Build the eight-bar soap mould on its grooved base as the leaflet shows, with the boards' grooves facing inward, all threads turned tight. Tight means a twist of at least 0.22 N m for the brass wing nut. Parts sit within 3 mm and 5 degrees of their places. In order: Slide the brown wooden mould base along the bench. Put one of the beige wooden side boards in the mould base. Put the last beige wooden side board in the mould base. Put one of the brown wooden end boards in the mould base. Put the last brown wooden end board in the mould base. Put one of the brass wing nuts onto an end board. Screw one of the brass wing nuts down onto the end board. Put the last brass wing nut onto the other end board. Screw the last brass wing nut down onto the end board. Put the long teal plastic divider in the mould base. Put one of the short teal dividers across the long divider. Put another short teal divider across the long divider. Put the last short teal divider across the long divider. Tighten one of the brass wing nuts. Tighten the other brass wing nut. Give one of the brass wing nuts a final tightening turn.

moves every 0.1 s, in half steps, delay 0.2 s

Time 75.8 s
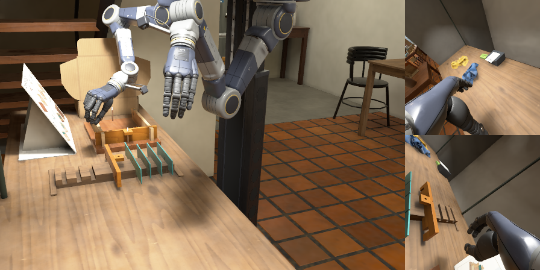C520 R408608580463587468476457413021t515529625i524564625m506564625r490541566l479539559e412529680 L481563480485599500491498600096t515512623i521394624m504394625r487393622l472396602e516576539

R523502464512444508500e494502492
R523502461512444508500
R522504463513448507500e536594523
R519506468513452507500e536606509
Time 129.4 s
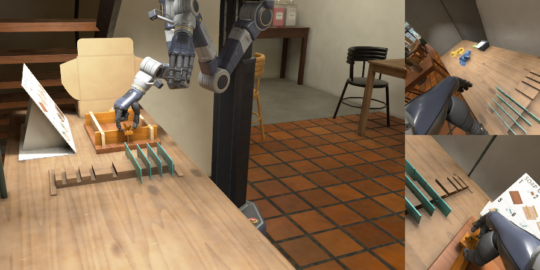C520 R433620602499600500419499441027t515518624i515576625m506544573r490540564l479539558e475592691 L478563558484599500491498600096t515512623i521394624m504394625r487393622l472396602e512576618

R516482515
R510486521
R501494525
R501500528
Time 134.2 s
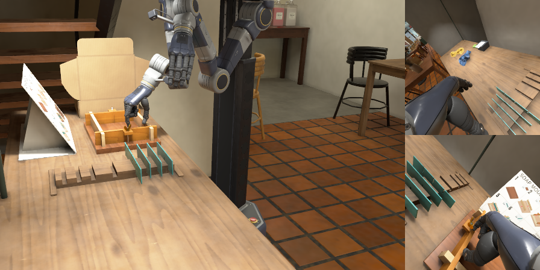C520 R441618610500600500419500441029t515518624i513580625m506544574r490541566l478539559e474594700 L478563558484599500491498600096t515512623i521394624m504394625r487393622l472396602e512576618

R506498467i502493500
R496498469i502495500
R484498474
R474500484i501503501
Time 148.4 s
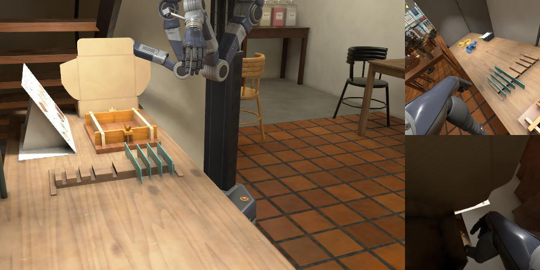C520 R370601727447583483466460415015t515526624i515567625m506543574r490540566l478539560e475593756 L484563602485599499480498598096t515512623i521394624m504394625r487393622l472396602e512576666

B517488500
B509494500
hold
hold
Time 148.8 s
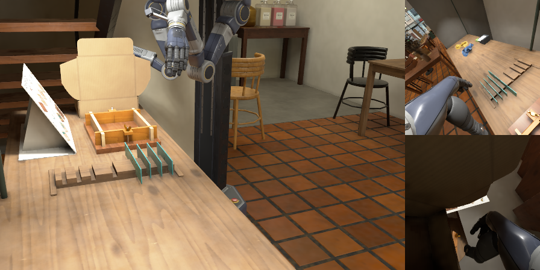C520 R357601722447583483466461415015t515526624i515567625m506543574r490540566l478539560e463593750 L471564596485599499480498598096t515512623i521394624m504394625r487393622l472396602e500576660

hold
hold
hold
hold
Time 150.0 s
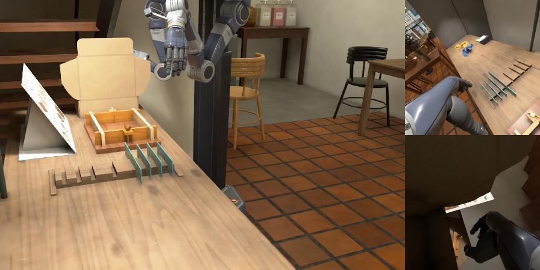C520 R349605717453587484466466412015t515526624i515567625m506543574r490540566l478539560e450595750 L471563596484599499480498598096t515512623i521394624m504394625r487393622l472396602e499576660

R410540445515486469500
R418530452517484465500
R434524462517486465500
R453522472515488469500
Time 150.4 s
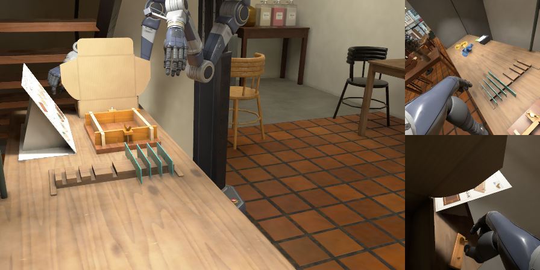C520 R330616705474596489470482407015t515526624i515567625m506543574r490540566l478539560e420591746 L471563596485599499480498598096t515512623i521394624m504394625r487393622l472396602e499576660

R474526485510490478500
R492532494507494489500
R502528499
hold
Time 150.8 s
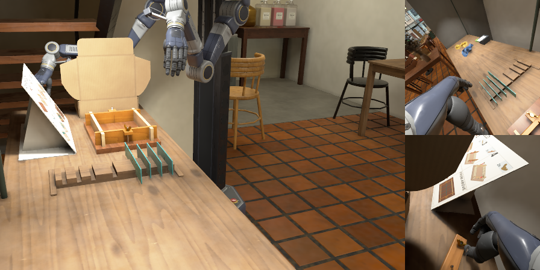C520 R319622699499600499477499403015t515526624i515567625m506543574r490540566l478539560e397578741 L471563596485599499480498598096t515512623i521394624m504394625r487393622l472396602e499576660

hold
hold
R501500502t500501500
R501506502499504498500t500504500i500498500
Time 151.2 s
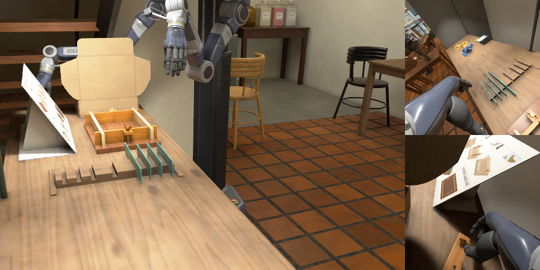C520 R319626699500600500478500403015t515526624i515567625m506543574r490540566l478539560e396577741 L471563596485599499480498598096t515512623i521394624m504394625r487393622l472396602e499576660

R500512503499506498500t501509498i501493498m500500498r500500498l501500498
R503520503498506501500t500503500i500498500m500500499r500500499l501500500
R503522503498506501500t500497500i499502501m500500501r500500501
R503522503500504500500i499503501m500500501r500500501l500500501
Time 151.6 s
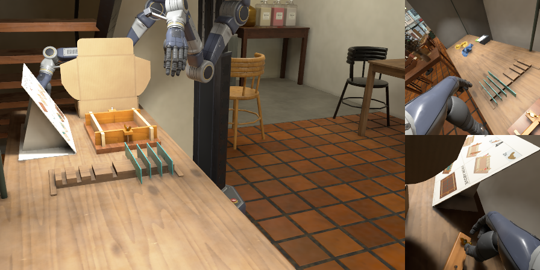C520 R319628699501600500475500403009t515530624i516565625m506543574r490540566l479539559e396577741 L471563596485599499480498598096t515512623i521394624m504394625r487393622l472396602e499576660

R501520502
R503516500t500499500
R503510500
R503504500
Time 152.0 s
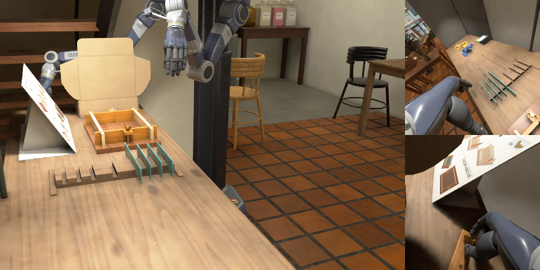C520 R319633700501600499473500404013t515527624i515566625m506543574r490540566l479539560e397578741 L471563596485599499480498598096t515512623i521394624m504394625r487393622l472396602e499576660

hold
hold
hold
Rt500504500i500496500
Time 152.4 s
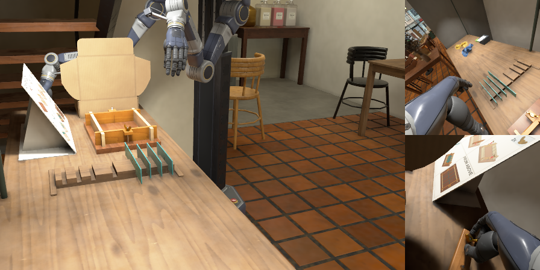C520 R319635700500600499473500404013t515527624i515566625m506543574r490540566l479539560e397578741 L471563596485599499480498598096t515512623i521394624m504394625r487393622l472396602e499576660

hold
Rt500504500i500496500
Rt500504500i501495500
Ri501495500
Rt500503500i501494500
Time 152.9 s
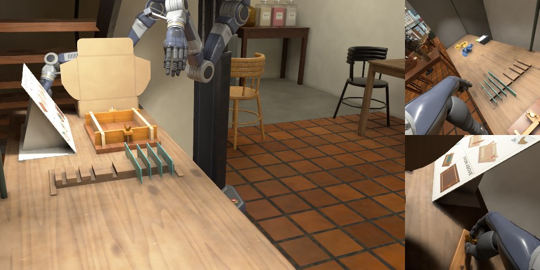C520 R319635699500600499473499404007t515531624i515563625m506543574r490540566l479539560e397578741 L471563596485599499480498598096t515512623i521394624m504394625r487393622l472396602e499576660

Rt499503500i500494500
Rt499500500i500498499
Rt501504499i501495498
Rt502509497i502491496m500500497r500500497l500500498
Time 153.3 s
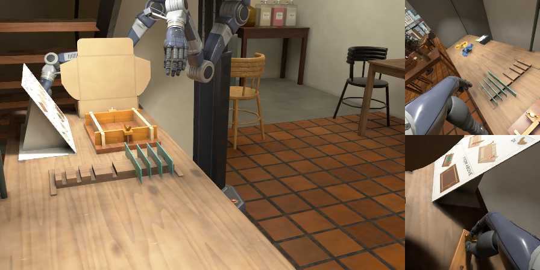C520 R319634699500600499473499404003t515533625i516559626m506543574r490540566l479539560e397578741 L471563596485599499480498598096t515512623i521394624m504394625r487393622l472396602e499576660

Rt502512496i502488496l501500497
Rm500500497r500500497
Rt501510497m500500497r500500497l501501497
Rm500500497r500500497
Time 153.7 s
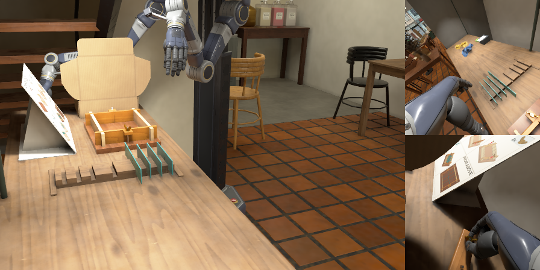C520 R318635699500600499473499404001t515535624i516558625m506543572r490540563l479539557e397578741 L471563596485599499480498598096t515512623i521394624m504394625r487393622l472396602e499576660

Rm500500497r500500497l500500498
Rm500500497r500500497l500500498
hold
R504486502t502510497m500500497r500501498l500501498
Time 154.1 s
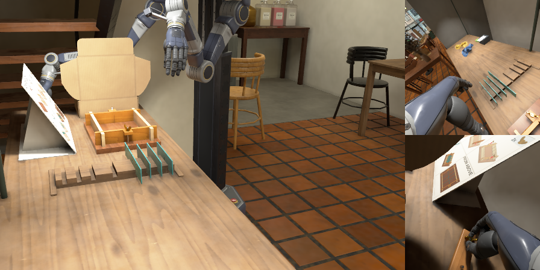C520 R319635699500600499473499404001t515535624i516558625m506544568r490540560l479540554e397578741 L471563596485599499480498598096t515512623i521394624m504394625r487393622l472396602e499576660

R504464502
R512442508498502507500
R530432520493504516500m500501498r499501499l500501499
R547432531489506525500
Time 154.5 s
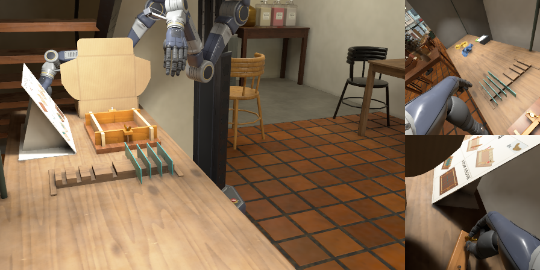C520 R319630700500600499472499404001t515535624i516558625m507544565r490541558l479541552e397578741 L471563596485599499480498598096t515512623i521394624m504394625r487393622l472396602e499576660

R562438542487506532500
R570448549485508538500i501490497r500501499
R578448555482510544500
R588442562482510550500
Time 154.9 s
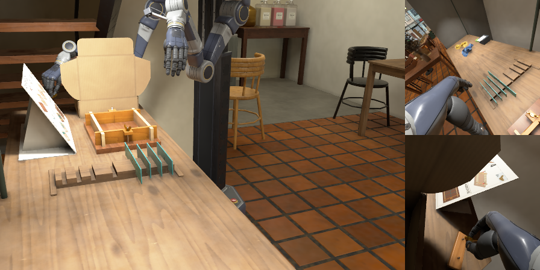C520 R329616707479597492470486406002t515535624i516558625m507545563r490542557l478541551e414589745 L471563596485599499480498598096t515512623i521394624m504394625r487393622l472396602e499576660

R588444562483510548500
R575452552485508541500
R548468535489506527500
R519486516495502512500 L500500500
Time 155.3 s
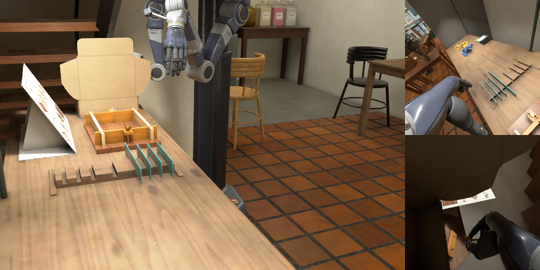C520 R346604719446582484472464411002t515535624i516558626m507545563r490542556l478541551e446595749 L471563596485599499480498598096t515512623i521394624m504394625r487393622l472396602e499576660

hold
hold
hold
B499502499
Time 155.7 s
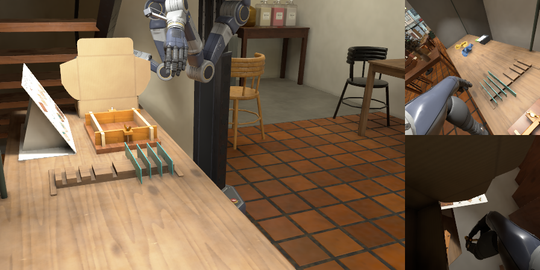C520 R349601722438577482474458413002t515535624i516558626m507545563r490542556l478541551e457594750 L471564596485599499480498598096t515512623i521394624m504394625r487393622l472396602e499576660

B496506497
B493513494
B489521491
B485528487
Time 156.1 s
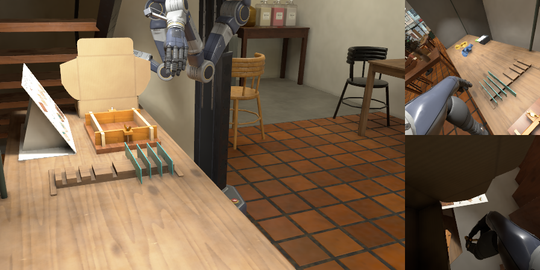C520 R351602723439577482473458413002t515535624i516558626m507545563r490542556l478541551e458594750 L472564596485599499480498598096t515512623i521394624m504394625r487393622l472396602e500576660

B481534484
B478540482
B476545480
B474550477
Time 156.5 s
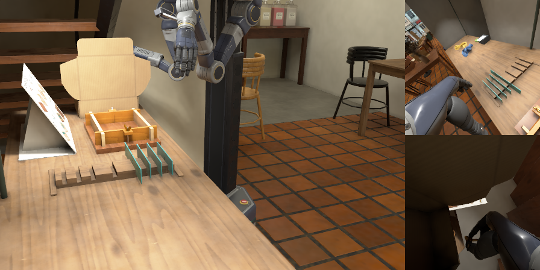C520 R365601728438577485470458414002t515535624i516558626m507545563r490542556l478541551e472594751 L481563597485599499485498599096t515512623i521394624m504394625r487393622l472396602e510576659

B472554475
B470557473
B468560473
B468562472
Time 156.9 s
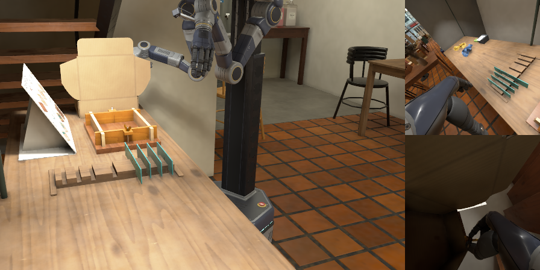C520 R390601736437577489464458417002t515535624i516558626m507545563r490542556l478541551e497594751 L496563597485599500492498600096t515512623i521394624m504394625r487393622l472396602e529576657

B468562471
R503498500 B467562471
B467561472
B469559473
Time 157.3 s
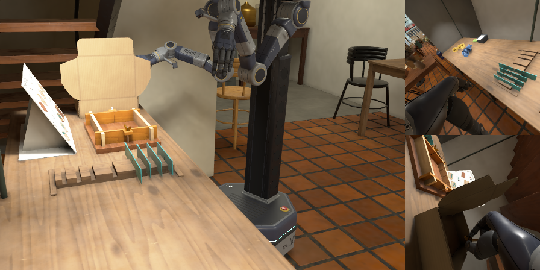C520 R421601743436577495457458420002t515535624i516558626m507545563r490542556l478541551e528594749 L514563595485599502500498600096t515512623i521394624m504394625r487393622l472396602e552576652

B471557474
B472554475
B474549477
B476544480
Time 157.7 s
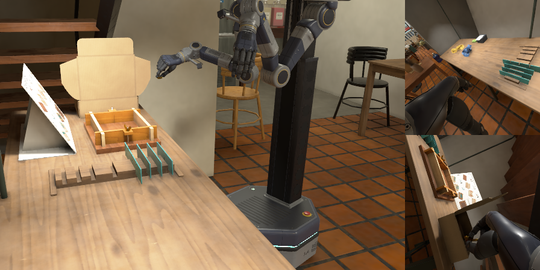C520 R451601748436577500450458424002t515535624i516558626m507545563r490542556l478541551e558594744 L531563593485599503509498600096t515512623i521394624m504394625r487393622l472396602e574576646

B479539482
B482533485
B485527488
Rt503510497r500501499 B489520491
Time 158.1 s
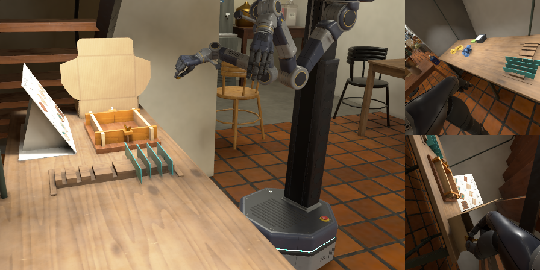C520 R473601749436577504446458427002t515535624i516558626m507545563r490542556l478541551e581594739 L544563590485599504515498599096t515512623i521394624m504394625r487393622l472396602e590576640

B493513494
hold
B502502499
B508502500
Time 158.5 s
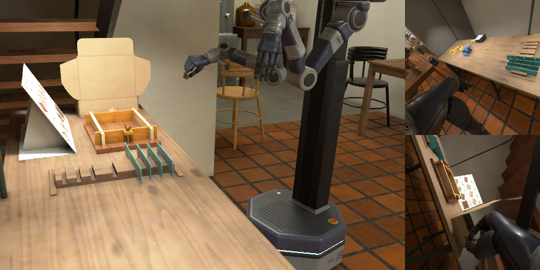C520 R482601749436577505444458428002t516535624i516558626m507545563r490543556l478541551e592594736 L549564588485599505517498599096t515512623i521394624m504394625r487393622l472396602e598576637

B515505500
B522507500
B529509500
B535511500
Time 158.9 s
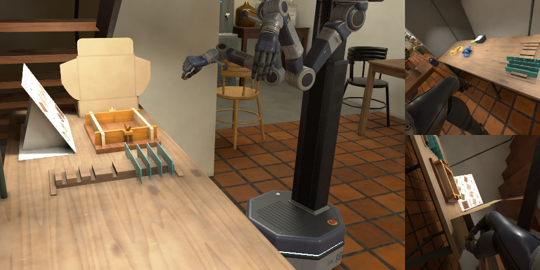C520 R479601746436577505444458429002t516535624i516558626m507545563r490543556l478541551e590594734 L546563585485599504517499599096t515512623i521394624m504394625r487393622l472396602e596576634

B540513500
B545515500
B550516500
B553517500
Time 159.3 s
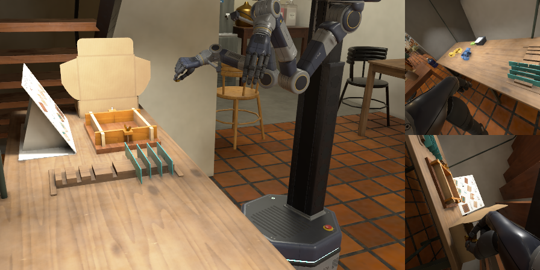C520 R469601732436577505444458428002t516535624i516558626m507545563r490543556l478541551e581594721 L536563571485599504517498599096t515512623i521394624m504394625r487393622l472396602e587576621

B556518501
B558519501
B559519500
B560519500
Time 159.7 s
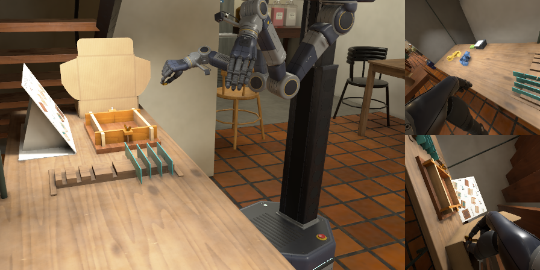C520 R455601711436577505444458428002t516535624i516558626m507545563r490543556l478541551e567594701 L522563550485599504517498599096t515512623i521394624m504394625r487393622l472396602e574576601

B560519500
B559519500
B557518500
B554517501
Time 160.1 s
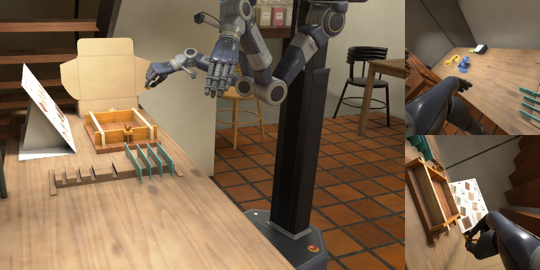C520 R439601688436577505444458428002t516535624i516558626m507545563r490543556l478541551e552594678 L507563527485599504517498599096t515512623i521394624m504394625r487393622l472396602e558576579

B551516501
B547515500
Rt501510497 B542514500
B536512500
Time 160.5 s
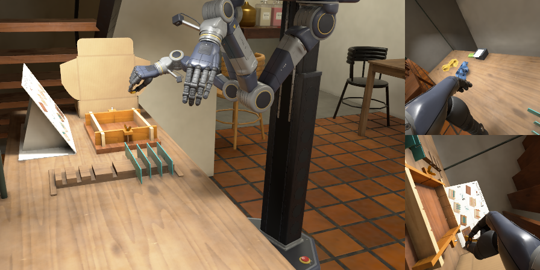C520 R425601668436577505444458428002t516535624i516558626m507545563r490543556l478541551e537594657 L493564506485599504517498599096t515512623i521394624m504394625r487393622l472396602e544576558

B531510500
B525508500
B518506500
B511503500
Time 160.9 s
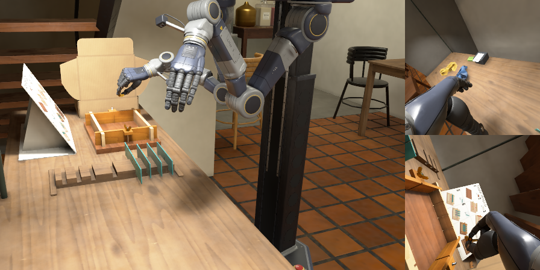C520 R416601654436577505444458428002t516535624i516558626m507545563r490543556l478541551e528594643 L484564493485599504517498599096t515512623i521394624m504394625r487393622l472396602e534576543

hold
hold
hold
hold
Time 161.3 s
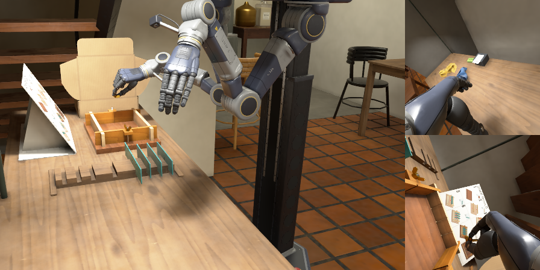C520 R414601651436577505444458428002t516535624i516558626m507545563r490543556l478541551e524594638 L482564490485599504517498599096t515512623i521394624m504394625r487393622l472396602e531576539

hold
R494502506500502491500
R491504516498504483500
R487506525496508473500
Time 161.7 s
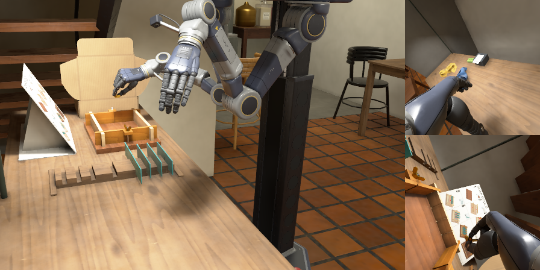C520 R414601651437577505444459428002t516535624i516558626m507545563r490543556l478541551e524594638 L482564490485599504517498599096t515512623i521394624m504394625r487393622l472396602e531576539

R481510531494508465500
R475512534493510459500
R473514538494510456500
R474514540494510456500
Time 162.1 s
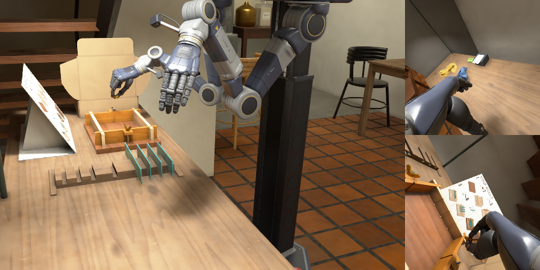C520 R410604657456590505432470433002t515535624i516558626m507545563r490543556l478541551e513595642 L482563490485599504517498599096t515512623i521394624m504394625r487393622l472396602e531576539

R474514538493512455500
R477516533493510462500
R484518525496508470500
R491524516498504483500
